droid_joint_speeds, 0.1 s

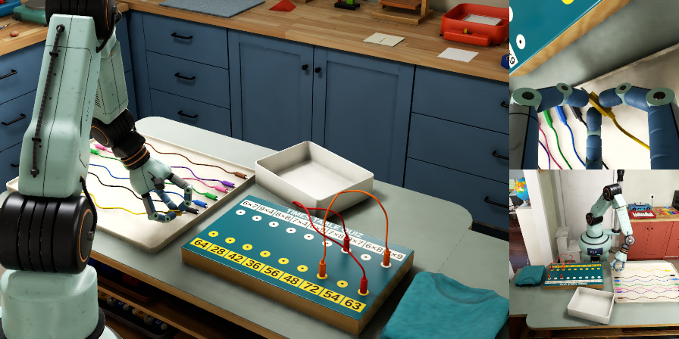R joints -33 32 116 -58 42 -38, 403 139 840, 26 -42 -87, -46 74 -49, 14, tips 0 -15 132, 13 7 132, -12 7 131. Torso joints 249. Base. Camera -542 -748 1669, 71 51 -49, 57 -82 -2

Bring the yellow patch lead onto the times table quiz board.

[0.10, -0.41, 0.17, 0.17, 0.09, -0.34, 1.00, 0.000, 0.000, 0.000, 0.000, 0.000, 0.000, 0.000, 0.000, 0.000, 0.000, 0.000, 0.000, 0.00]
